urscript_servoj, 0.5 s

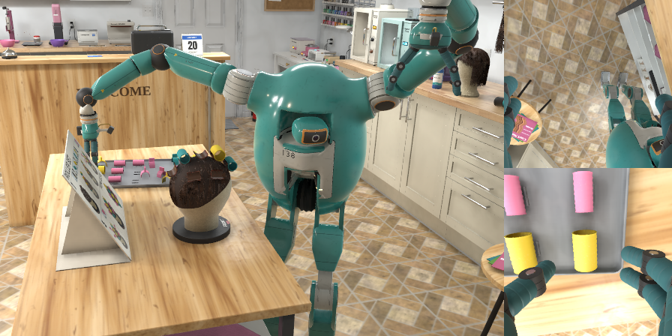R joints 99 126 -134 70 -56 62 107, 119 -763 91, -1 2 -100, 93 37 0, 62, tips 0 -40 146, 12 39 146, -12 39 147. L joints 141 70 -98 66 -59 115 -63, 468 315 496, 0 0 -100, 0 -100 0, 126, tips 0 75 145, 12 -74 147, -12 -74 147. Torso joints 468. Base. Camera 1745 197 722, -92 -21 -34, -23 97 2
servoj([1.7324, 2.2014, -2.3357, 1.2229, -0.9698, 1.0797, 1.8603]) # right
rq_move(129) # right
set_thumb([0.000, -0.040, 0.146]) # right
set_index([0.012, 0.039, 0.146]) # right
set_middle([-0.012, 0.039, 0.147]) # right
servoj([2.4654, 1.2251, -1.7123, 1.1593, -1.0372, 2.0034, -1.0961]) # left
rq_move(0) # left
set_thumb([0.000, 0.075, 0.145]) # left
set_index([0.012, -0.074, 0.147]) # left
set_middle([-0.012, -0.074, 0.147]) # left
set_torso([0.468])
set_base([0.000, 0.000, 0.0000])

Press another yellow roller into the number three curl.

servoj([1.6947, 2.1642, -2.3816, 1.1986, -0.9050, 1.0199, 1.8509]) # right
rq_move(128) # right
set_index([0.012, 0.040, 0.147]) # right
set_middle([-0.012, 0.040, 0.147]) # right
servoj([2.4714, 1.2264, -1.7106, 1.1589, -1.0380, 2.0069, -1.0948]) # left
set_base([0.000, 0.000, -0.0003])
